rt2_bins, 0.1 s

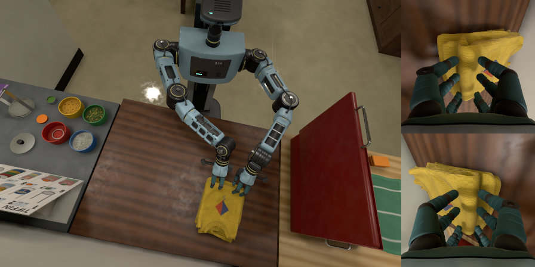R 671 58 867, 53 -3 -84, -82 20 -53, 32, tips 19 -24 131, 19 24 131, -19 24 131, -19 -24 131. L 696 160 867, 49 -23 -84, 82 -21 53, 32, tips 19 24 131, 19 -24 131, -19 -24 131, -19 25 131. Base. Camera 802 -108 1783, -38 9 -92, -2 99 10

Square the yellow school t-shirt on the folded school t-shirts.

0 128 128 126 128 128 128 181 128 128 128 128 128 128 128 128 128 128 128 128 128 128 126 128 128 128 182 128 128 128 128 128 128 128 128 128 128 128 128 128 128 128
